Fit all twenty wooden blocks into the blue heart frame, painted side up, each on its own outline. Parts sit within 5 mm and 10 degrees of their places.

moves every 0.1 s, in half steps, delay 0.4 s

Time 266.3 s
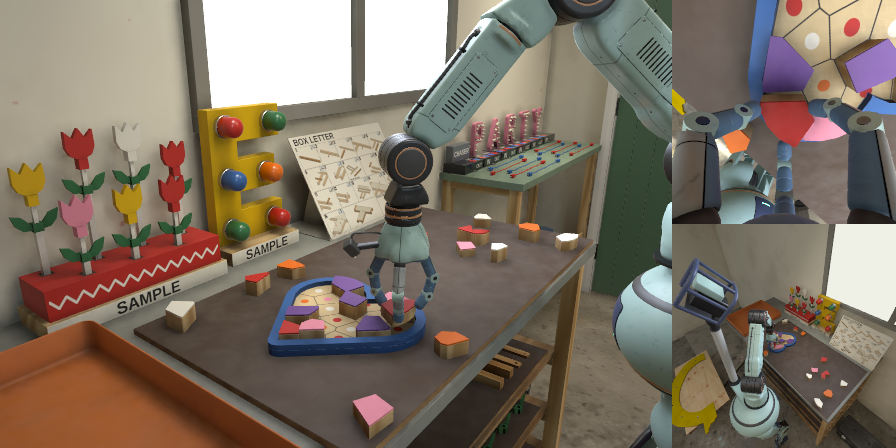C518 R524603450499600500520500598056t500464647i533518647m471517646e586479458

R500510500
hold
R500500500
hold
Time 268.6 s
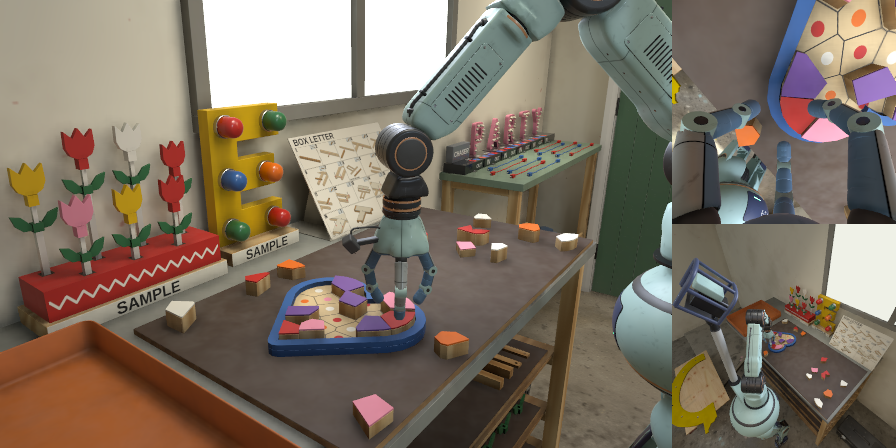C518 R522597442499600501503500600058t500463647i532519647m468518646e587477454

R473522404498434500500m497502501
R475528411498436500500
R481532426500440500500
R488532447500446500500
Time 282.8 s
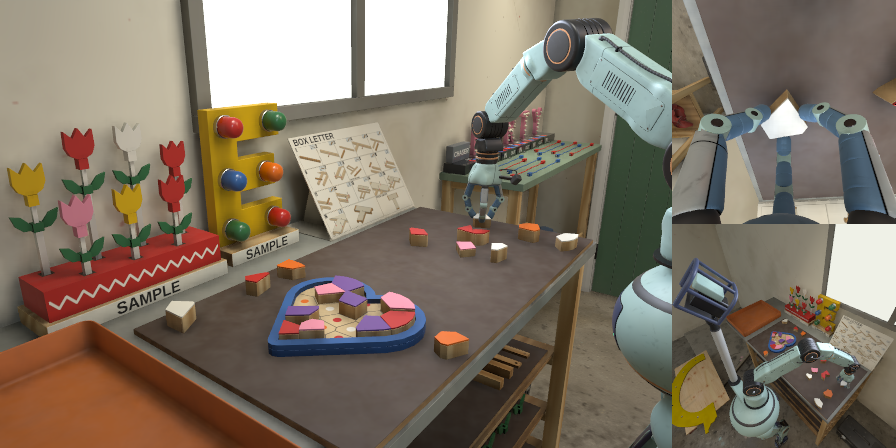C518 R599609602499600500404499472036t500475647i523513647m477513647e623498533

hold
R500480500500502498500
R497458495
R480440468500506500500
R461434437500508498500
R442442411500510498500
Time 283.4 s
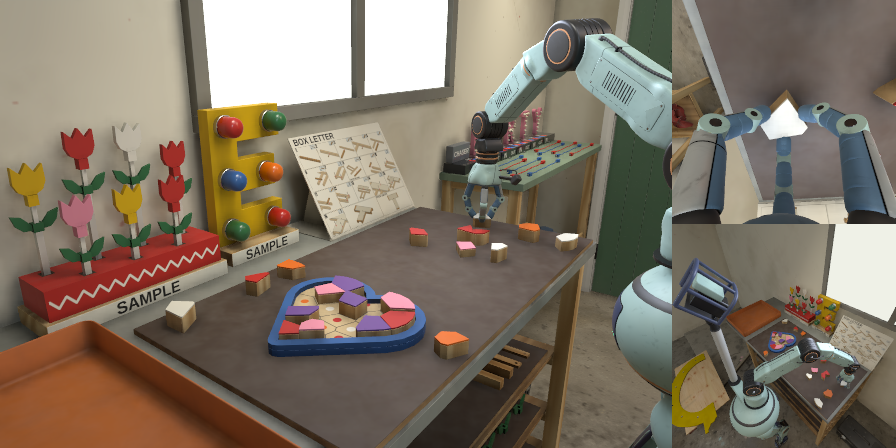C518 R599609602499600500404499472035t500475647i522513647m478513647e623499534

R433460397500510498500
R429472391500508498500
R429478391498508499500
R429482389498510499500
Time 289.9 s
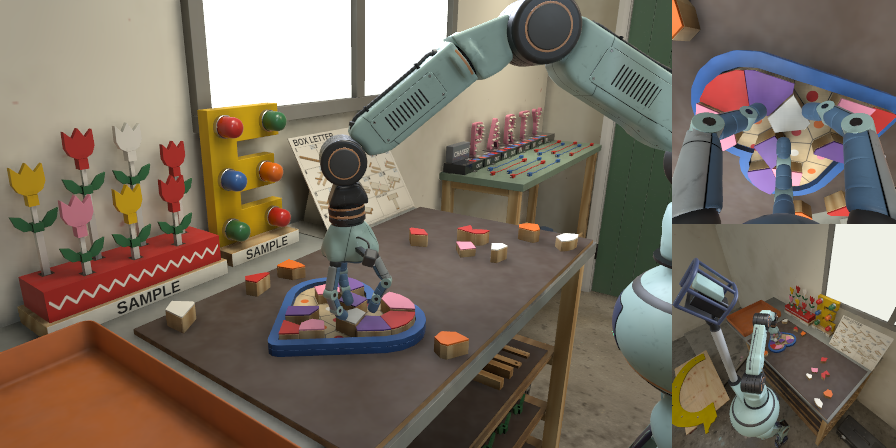C518 R505602451506600498402507518045t500470647i526515647m473515647e574494458

R561474478503532503500
R597484465503544503500
R618498458503548505500
R620512458503548505500
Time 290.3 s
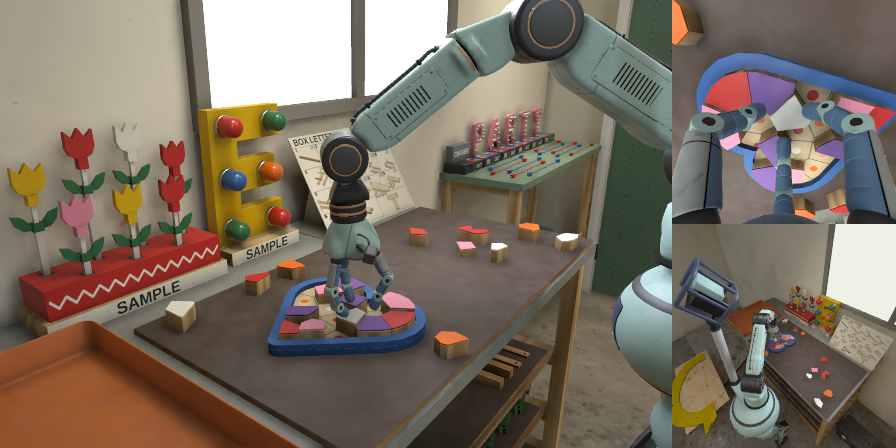C518 R506600451506600499403506523046t500469647i527515647m473515647e575493458

R604524463503544503500
R583530470500540502500
R553530481500530502500
R530524489500518500500
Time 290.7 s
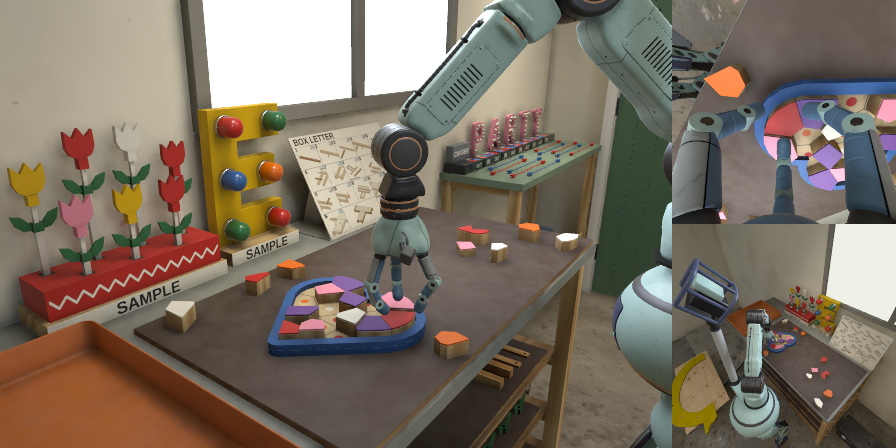C518 R527598443502600500415501552047t500468647i527516647m472516647e587478455

hold
R502504500500502500500
R500500500
hold
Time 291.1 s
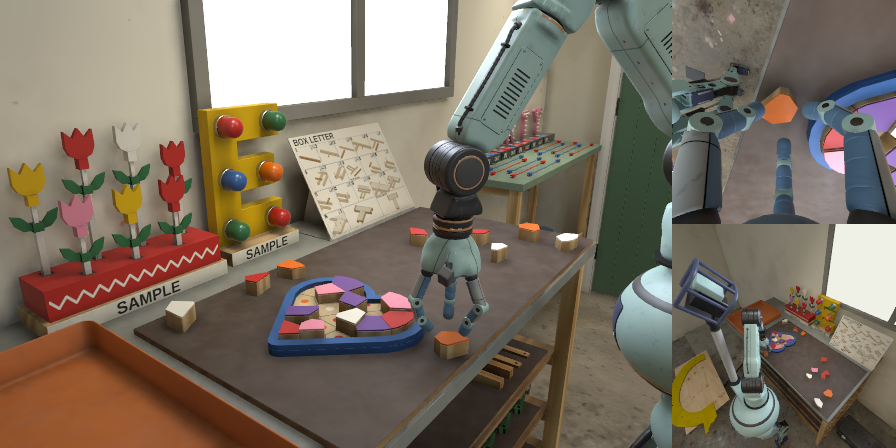C518 R542604438499600501431499573047t500468647i527516647m472516647e593472452

hold
R496502499
R494506499
R496512499
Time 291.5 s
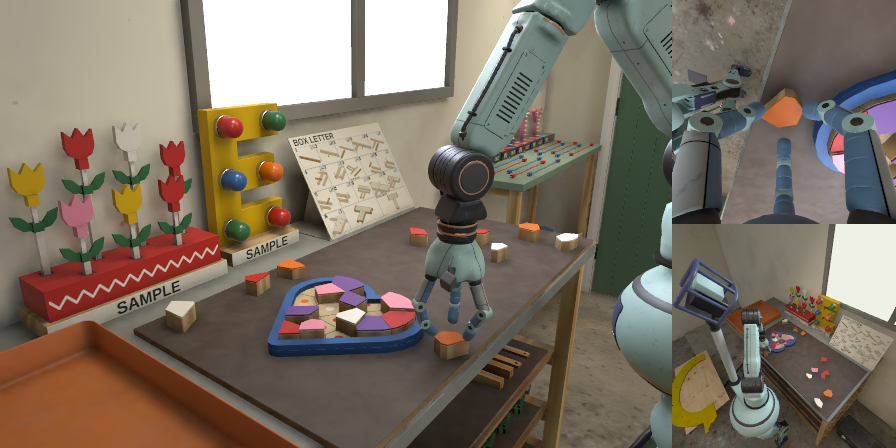C518 R543605437499600500433499574047t500468647i527516647m472516647e593473452

R498514499
R498514499
R500514500
R500512500
R500508500
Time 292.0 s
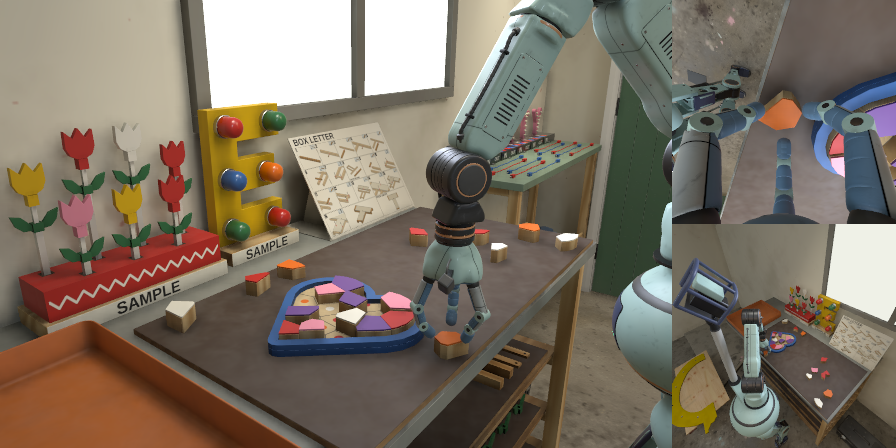C518 R542606437499600500433499574047t500468647i527516647m472516647e592474451

hold
hold
Rt500505500i496498500m505497500
hold
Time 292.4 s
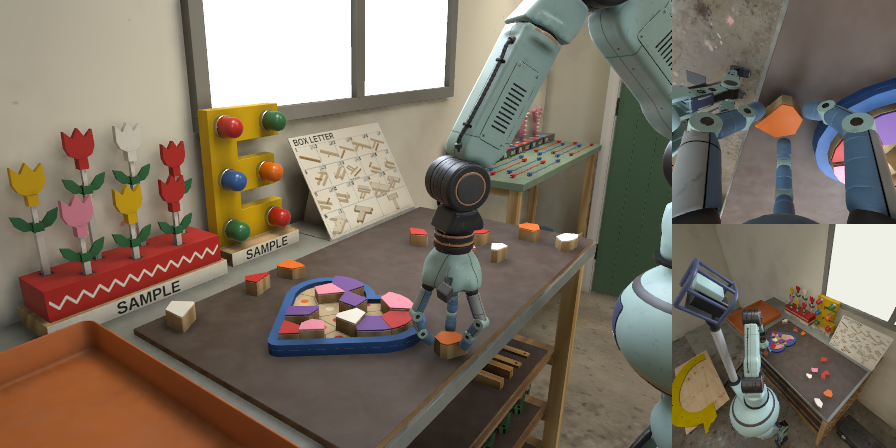C518 R542609437499600500433499574047t500468647i527516647m472516647e590475451

Rt500505500i496498500m505497500
Rt500505500i496498500m505497500
Rt500501500i496498500m501500500
Rt500502499i498499499m503498498
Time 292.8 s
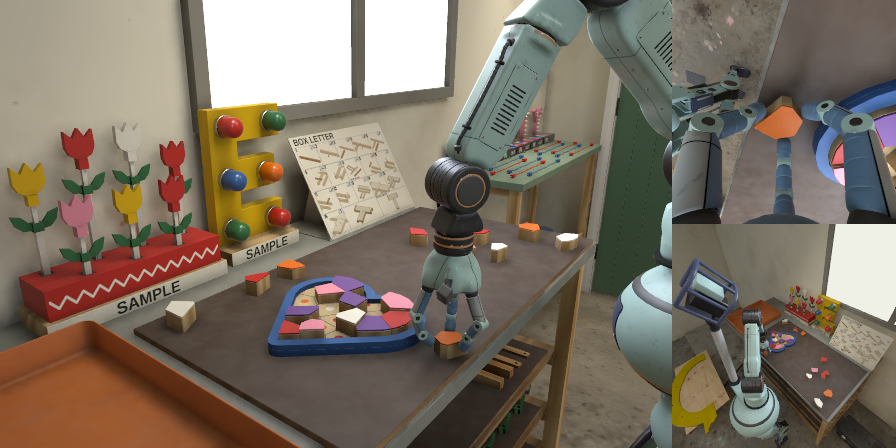C518 R542610437499600500433499574043t500471647i526515647m474515647e590476451

Rt500505497i494496497m508495496
Rt500505498i495497498m507496497
Rt500504499m505497498
hold
hold
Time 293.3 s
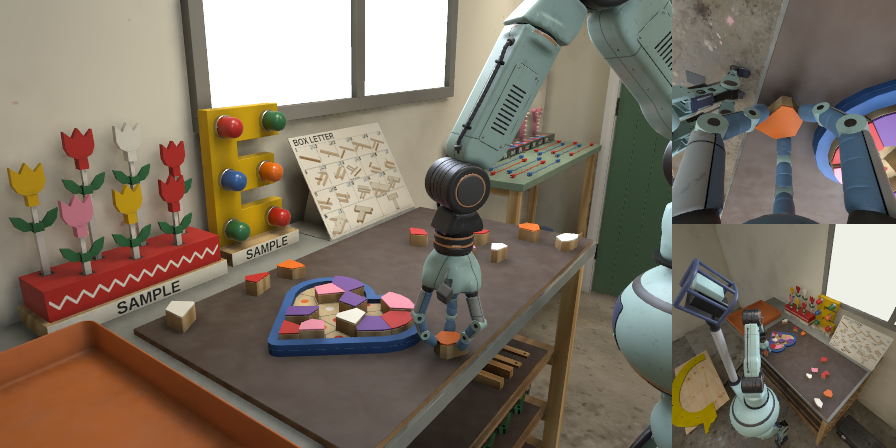C518 R542610437499600500433499574037t500473647i523513647m477513647e590476451

R500490500500490500500
R500478500500476500500
R494458501500456500500
R485442506500440500500
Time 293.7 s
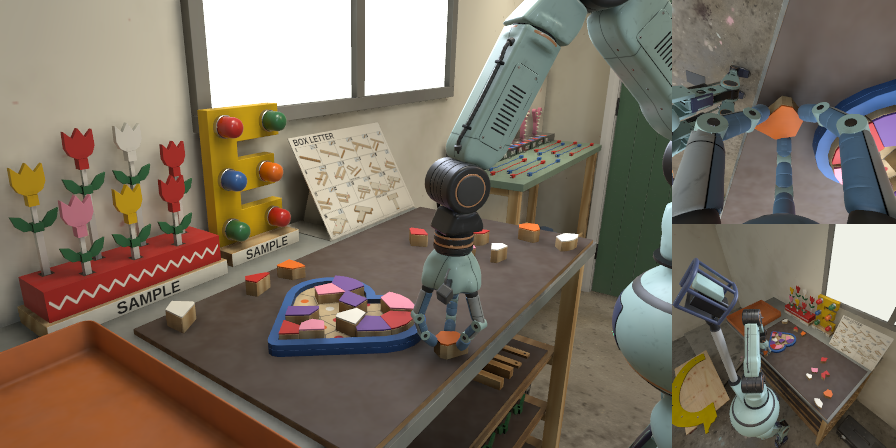C518 R542610437499600500433499574036t500474647i523513647m478513646e590476451

R462438513500434498500
R437446519500434498500t500505498i494497498m506496498
R420460525500434500500t500506498m507495497
R414474526500432500500i493497497
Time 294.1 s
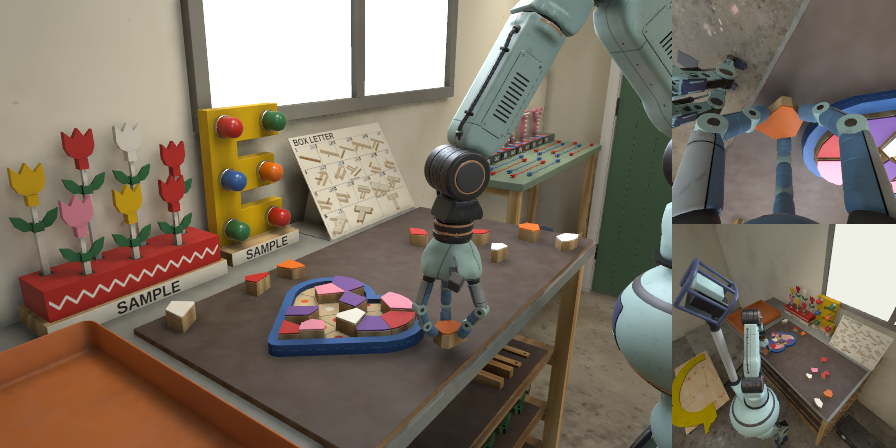C518 R541603437499600500417499556036t500474647i523513647m478513646e593473452

R412486527500432500500
R410492527500432500500
R410500529500432502500
R412508529500432502500
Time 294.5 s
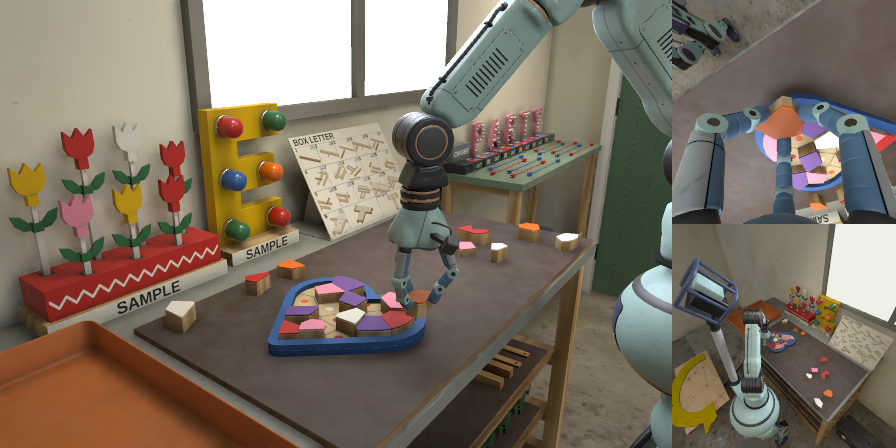C518 R527592442499600500400499509036t500474646i523513646m478513646e593472454

R420514525500434502500
R427520521500434502500
R444522517500440502500
R460522513500446502500
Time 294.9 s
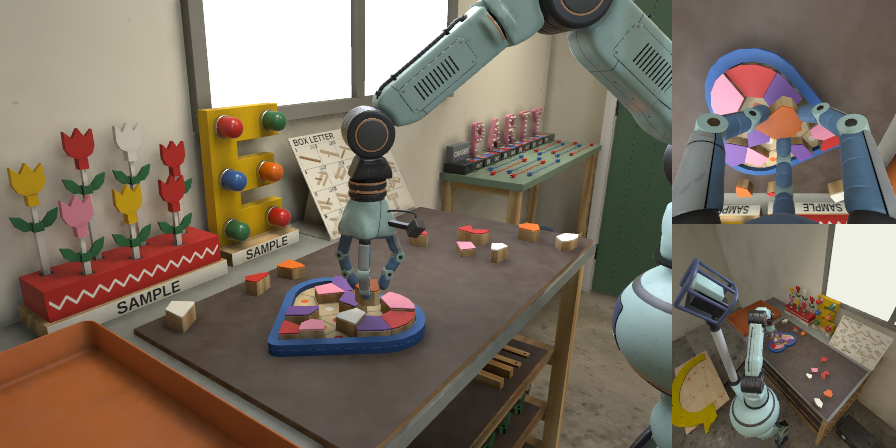C518 R508591448500600500409500459035t500474646i522513646m478513646e583482456

R475518508500460502500
R486514503500476502500
Rt500505498i495497498m506496498
R500502500t500504499i496498499m505496499
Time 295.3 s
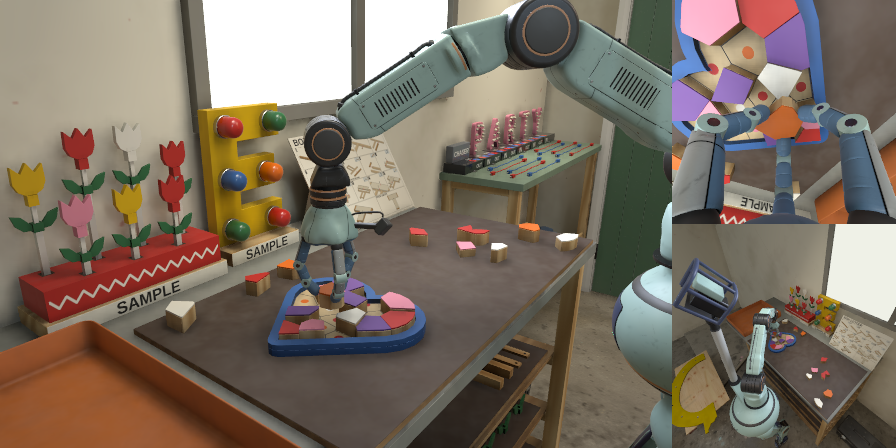C518 R494595452500600500437500422035t500474646i522513646m478513646e573495458

R500500500500500500500
hold
hold
R501504498500496500500
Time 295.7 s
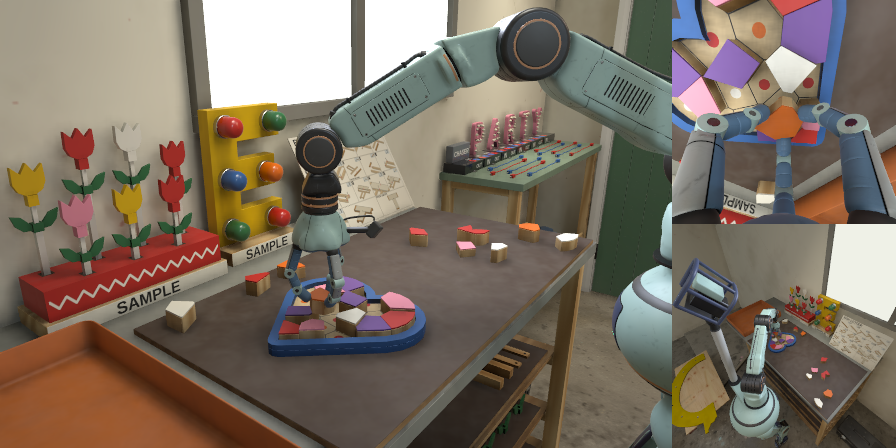C518 R491598453499600500450500413036t500474646i522513646m477513647e571499458

R501508496500494500500
R499518496
R500526498
R500528500
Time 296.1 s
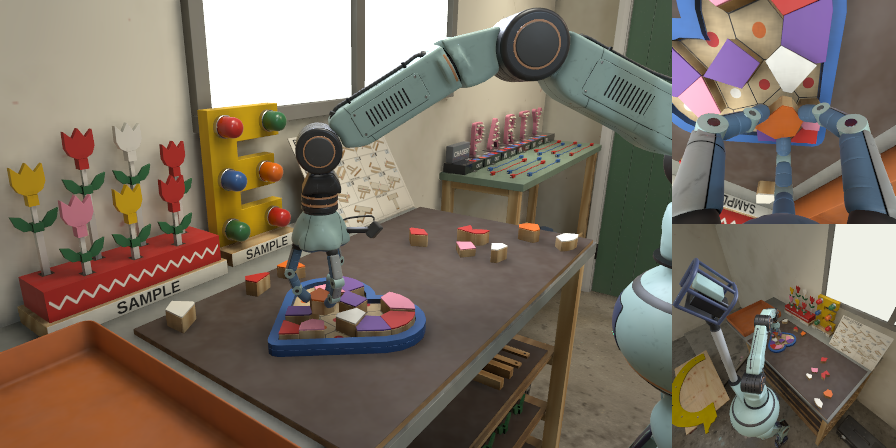C518 R491598453499600500451500413036t500474647i522513646m477513647e571500458

R500524500
R500522500
R500518500
hold
